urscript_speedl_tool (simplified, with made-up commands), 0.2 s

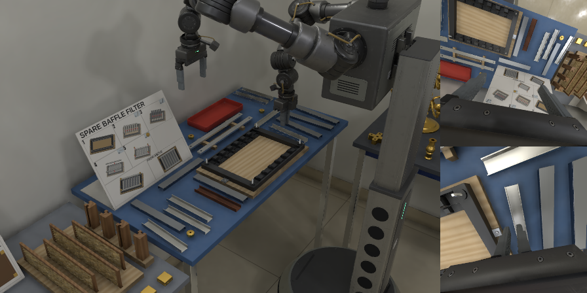R 268 1034 1793, 1 100 0, 68 0 73, 14. L -101 688 1487, 0 100 0, -57 0 -82, 110. Base. Camera 1949, -1 54 84, 100 1 0

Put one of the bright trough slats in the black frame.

right: speedl(in_tool([-0.001, 0.002, 0.062, 0.01, 0.01, 0.03]), a=5)
right: rq_move(223)
left: speedl(in_tool([0.000, 0.000, 0.000, 0.00, 0.00, 0.00]), a=5)
left: rq_move(0)
set_base([0.000, 0.000, 0.00])
